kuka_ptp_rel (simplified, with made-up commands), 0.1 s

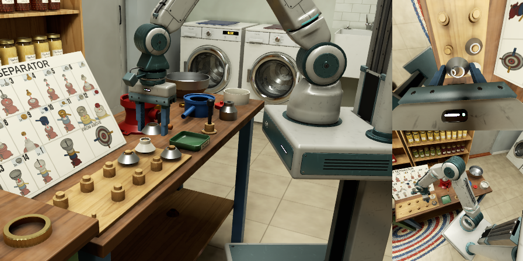R joints 5 32 22 113 -18 39 -34, 496 95 108, 0 -1 -100, 88 -47 0, 57. Torso joints 438. Base. Camera 452 1053 451, -7 -94 -34, -100 6 3

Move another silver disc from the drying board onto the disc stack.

PTP_REL {A1 3.25, A2 -0.77, A3 0.17, A4 -0.70, A5 0.67, A6 1.37, A7 -3.75}
GRIP(53.4)
